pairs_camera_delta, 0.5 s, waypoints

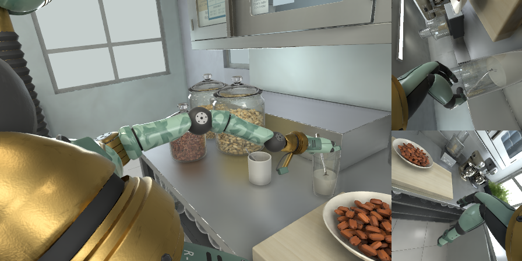R 32 149 143, 11 93 34, 99 -7 -10, 81, tips 13 -10 103, 18 89 104, 3 90 105. L 391 57 764, 57 14 81, -82 12 55, 7, tips 14 -25 91, 15 -53 92, 5 -36 62. Camera 504, -11 -93 -34

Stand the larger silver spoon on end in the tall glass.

R: position x=+0 y=+0 z=+0 rotation rx=+0.0 ry=+0.0 rz=+0.0 | L: position x=-5 y=-6 z=-7 grip=+3 thumb thumb_x=+0 thumb_y=+3 thumb_z=+0 index index_x=+0 index_y=-3 index_z=-1 middle middle_x=+0 middle_y=+0 middle_z=+0
